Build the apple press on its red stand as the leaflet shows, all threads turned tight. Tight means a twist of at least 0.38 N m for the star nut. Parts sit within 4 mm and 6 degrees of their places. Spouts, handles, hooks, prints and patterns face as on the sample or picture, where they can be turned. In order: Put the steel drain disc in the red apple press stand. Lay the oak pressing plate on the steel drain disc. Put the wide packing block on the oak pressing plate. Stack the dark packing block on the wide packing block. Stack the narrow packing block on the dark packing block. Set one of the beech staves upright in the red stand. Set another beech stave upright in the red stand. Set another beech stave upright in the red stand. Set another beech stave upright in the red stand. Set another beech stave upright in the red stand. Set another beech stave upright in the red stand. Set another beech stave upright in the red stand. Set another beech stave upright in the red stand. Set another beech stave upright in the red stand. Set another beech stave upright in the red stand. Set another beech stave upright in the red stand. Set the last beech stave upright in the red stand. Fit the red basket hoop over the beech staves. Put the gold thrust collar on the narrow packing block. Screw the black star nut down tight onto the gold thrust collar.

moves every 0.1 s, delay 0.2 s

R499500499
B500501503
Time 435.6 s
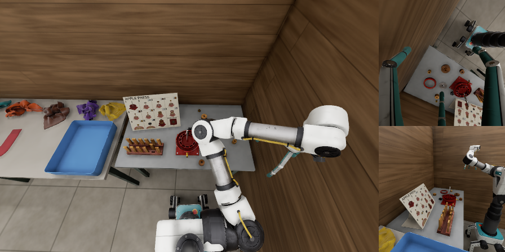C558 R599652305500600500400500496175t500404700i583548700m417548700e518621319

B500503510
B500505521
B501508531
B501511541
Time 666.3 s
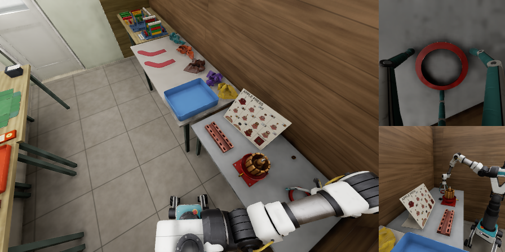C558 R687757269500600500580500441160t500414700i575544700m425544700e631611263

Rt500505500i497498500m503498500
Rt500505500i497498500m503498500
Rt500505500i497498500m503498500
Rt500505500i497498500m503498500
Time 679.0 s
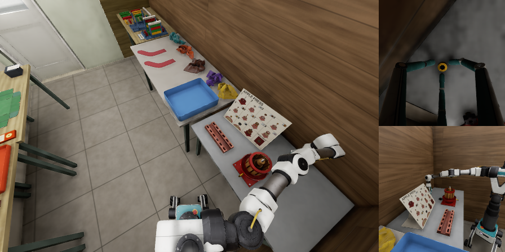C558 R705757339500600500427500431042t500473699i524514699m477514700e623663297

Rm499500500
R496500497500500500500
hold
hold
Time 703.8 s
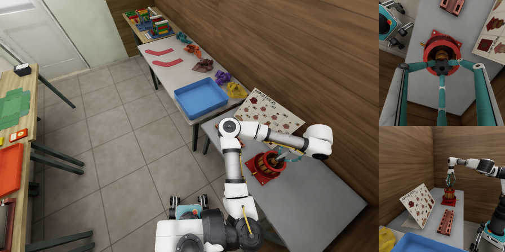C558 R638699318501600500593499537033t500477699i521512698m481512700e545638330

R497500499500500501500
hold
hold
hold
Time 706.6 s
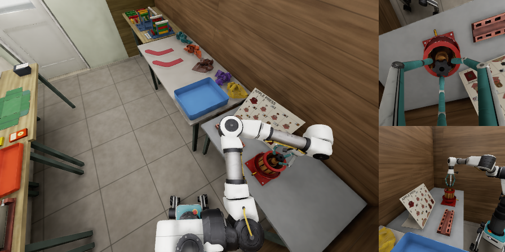C558 R638699319500600500511500599057t500466699i530518700m469517699e545629328

R499500499500434500500
R499500499500435500500
R499501499500435499500
R499500499499434499500e503477491
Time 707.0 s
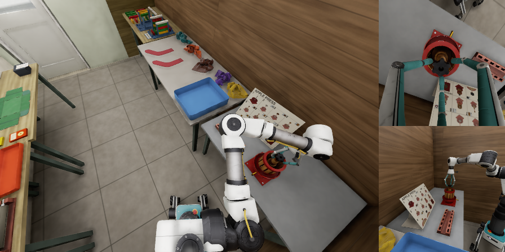C558 R638699319500600500439500579057t500466699i530518700m469517699e545622326

R499500499500434499500
R499499498500434500500
R499500498500434500500
R499500499500434499500
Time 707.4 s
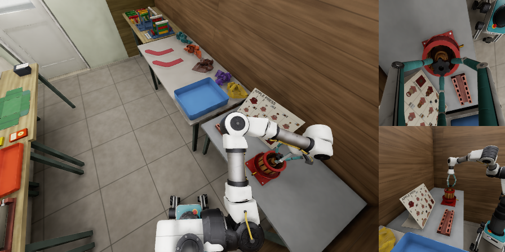C558 R638699319500600500403500525057t500466699i530518700m469517699e545617323

R499500500500434499500
R498500499500434499500e508475486
R499500499500434500500
R499500499500435500500
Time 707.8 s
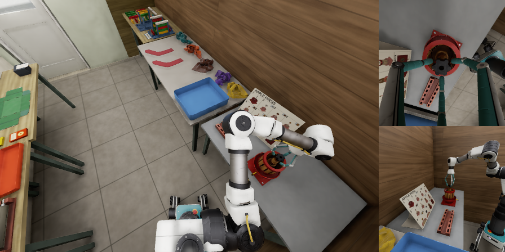C558 R638699319500600500418500443057t500466699i530518700m469517699e547607319

R499500499500443500500
R499500499500462499500
hold
hold
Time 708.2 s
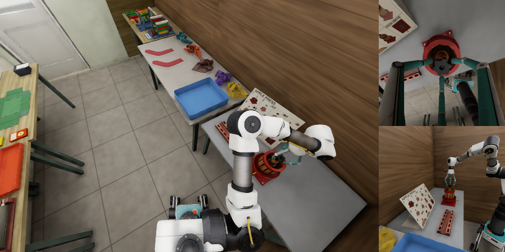C558 R638699319500600500475500403057t500466699i530518700m469517699e549599314

R499500499500498500500
hold
R499500498500500500500
hold
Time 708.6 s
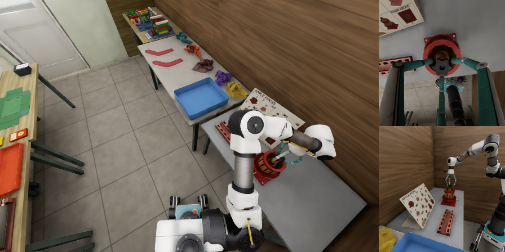C558 R638699319500600500485500401057t500466699i530518700m469517699e549598313

hold
Rt500504500i496497499m504498500
Ri496497499
Rt500504500i496497500m504498500
Rt500504500i497498500m504498500
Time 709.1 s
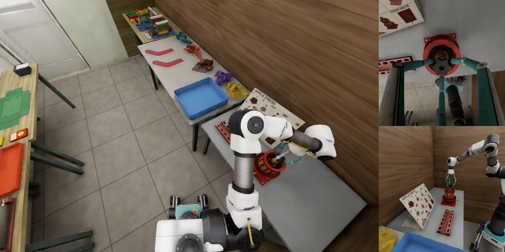C558 R638699319500600500485500401051t500468699i527516699m472516699e549598313

Rt500504500i497498500m504498500
Rt500504500i496498500m504498500
Rt500504500i496498500m504498500
Rt500499500i496498500m504498500
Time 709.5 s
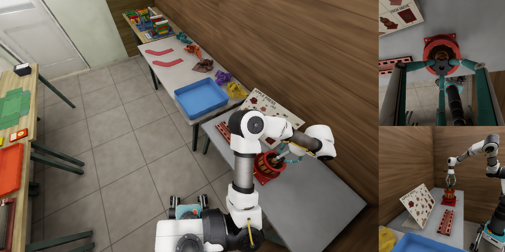C558 R638699319500600500485500401043t500472699i524514699m476514699e549598313

Ri501500500m504498500
R498500499i501500500m504498500
Rt500511497i488493496m511493496
Rt500524493i472484489m526485489
Rt500534488i459476481m539477480
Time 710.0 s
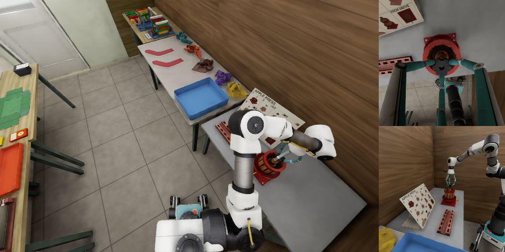C558 R638699319500600500485500401039t500472699i523513699m480512700e549598313

Rt500531489i459477481m539477480
R499500499500508500500
R498500499500528500500
R499500499500549500500i460478481m538476481
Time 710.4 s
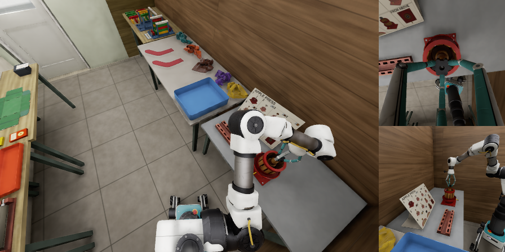C558 R638699319500600500485500401033t500476698i520512699m482512699e549599313

R499500499501562500500
R499500499501567500500e498527516
R499500498501568500500
R499500498500569500500
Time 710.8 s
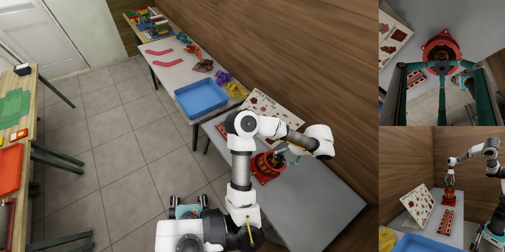C558 R638699319500600500429500430033t500476698i521511698m482511699e547606318

R498500498500569500500e501526513
R498500498500569500500i460479482m538477481
R498500498501569500500
R498500498501569500500
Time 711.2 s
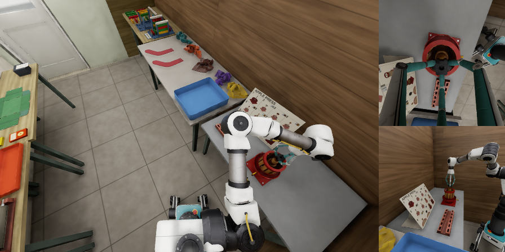C558 R638699318500600500400500491032t500476698i520511698m482511699e545613321

R498500498501569500500e504523509
R498500498500568501500
R498500498500568501500
R498500498500569500500i462479482m539479481e505520507
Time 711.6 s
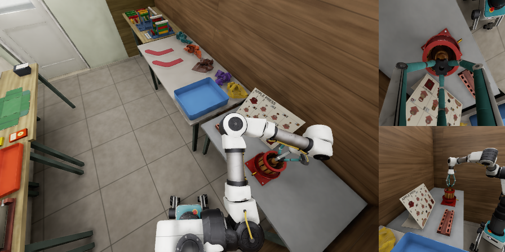C558 R638699318501600500424500565032t500476698i519512698m481510699e544621325

R497500498500569500500
R497500498501569500500
R497500498501569500500
R497500498501569500500
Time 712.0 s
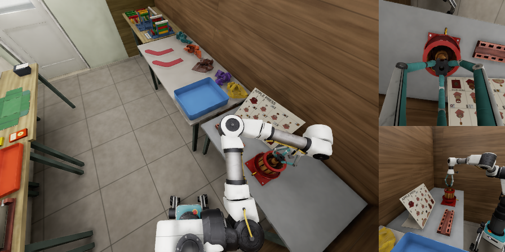C558 R638699319501600500503500600033t500477698i518513698m480511699e544630328

R497500498500569501500e507516504
R497500499500569501500t500528490i463477481m540479480
R497500499501569501500
R497500499501560500500
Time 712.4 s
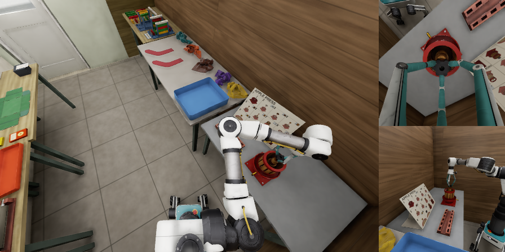C558 R638700318500600500574500568033t500477697i518514698m480511699e545636329

R497500499501540500500
hold
hold
hold
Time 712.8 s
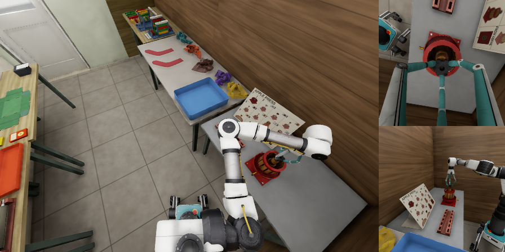C558 R638700318501600500598499520033t500478697i519513698m481512699e545640330

hold
R498500499500500500500
Rt499527491i462476481m540479481
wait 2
Rt499526492i463477483m538480482
Rt500513496i482489493m519490493
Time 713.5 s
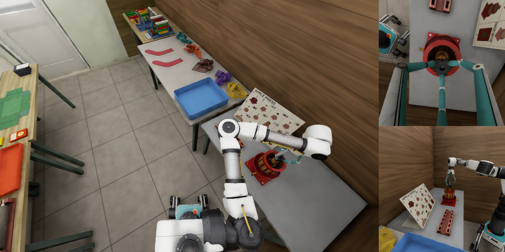C558 R638700318501600500598499519034t500477697i520514699m480513699e546640330

Rt500499500i500500501m500500501
Ri501500500m499500500
Rt500498500i501500500m499500500
Rt500498500i501500499m499500499
Rt500497500i502501499m499501499
Rt500492501i509504500m492504500
Ri508503500m490505500
Rt500494502i506502501m493503501
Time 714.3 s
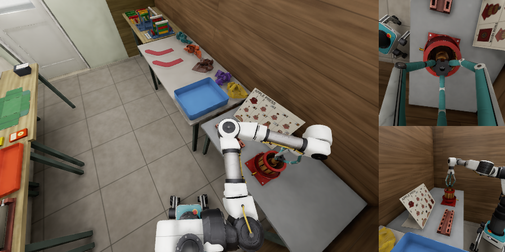C558 R638700319501600500598499519044t500472698i524516699m476515699e546640330

Rt500497501m498501500
R499500499500486500500
R499500499500464500500i500499500
R498500499500445500500
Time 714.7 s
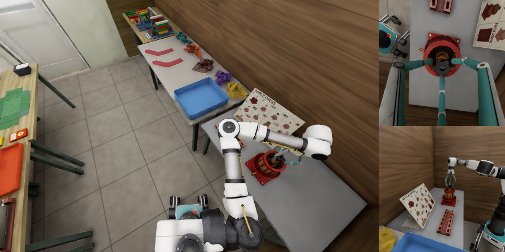C558 R638700319501600500598499522057t500466699i530518699m469518699e546640330

R498500499500435500500
R498500499499432500500e502481496
R499500499499431500500
R499500499499430499500
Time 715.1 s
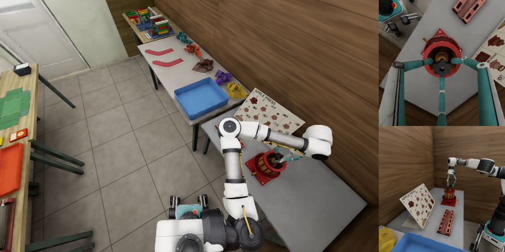C558 R638700319500600501570499572057t500465699i530517699m470518699e546637330

R499500499500430499500
R499500499500430500500
R499500498500430500500e502479494
R499500499500430500500
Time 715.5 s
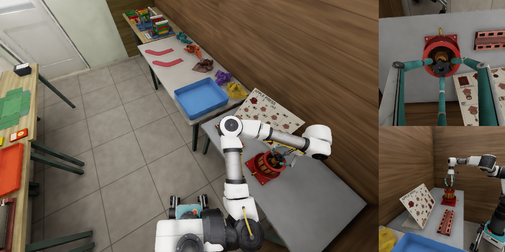C558 R638700319500600500497500600057t500465699i530517699m470518699e545631329

R499500499500431499500
R499499499500431499500
R499500499499431499500
R499500498499430500500e505476491
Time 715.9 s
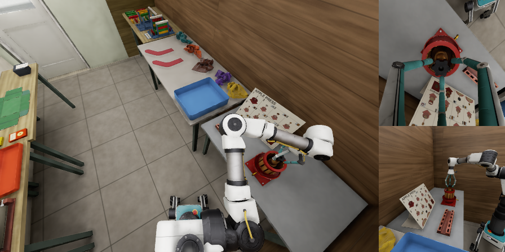C558 R638699318500600501426500567057t500465699i530517699m470518699e545624326

R499500499499430500500
R499499499500430500500
R499500499500430499500
R499501499500430499500
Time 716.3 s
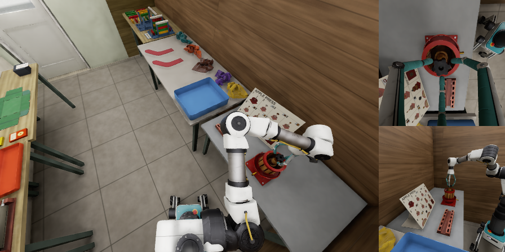C558 R638700319500600500400500493057t500465699i530517699m470518699e546617323

R499500499500431500500e508474486
R499500499500431500500
R499500499500431500500
R499500499500430500500
